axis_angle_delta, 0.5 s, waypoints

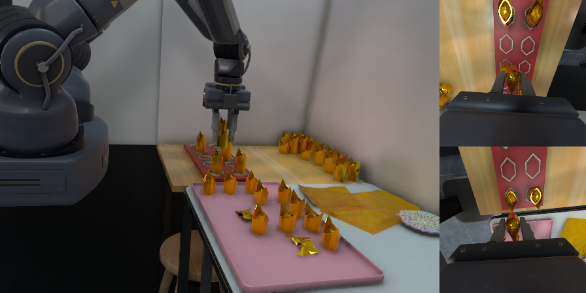R 460 59 117, -1 0 -100, 100 -2 -1, 32. L 500 220 117, 1 1 -100, -100 2 -1, 31. Base. Camera 201 -862 322, 26 94 -24, 97 -25 8

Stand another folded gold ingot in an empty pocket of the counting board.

right position: 0.0 11.0 -0.4; rotation: -0.23 -0.16 0.96 0.7; gripper: 3.1
left position: 2.6 9.2 -0.3; rotation: -0.28 0.29 0.91 0.7; gripper: 3.1
base: 0.0 0.0 0.0
